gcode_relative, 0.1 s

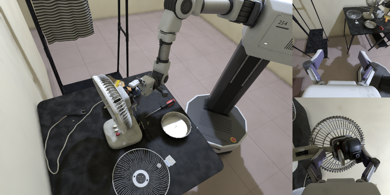R 636 -596 978, 92 -35 15, -18 -3 98, 96. L 544 275 1061, 51 -69 -51, -81 -58 -2, 96. Camera 1068 -445 1533, -63 -12 -77, -30 95 10

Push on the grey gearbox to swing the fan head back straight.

T1 G91 G1 X-0.1 Y-0.3 Z0.5 A0.2 B0.3 C0.2 S95.9
T2 G91 G1 X0.2 Y-0.5 Z0.0
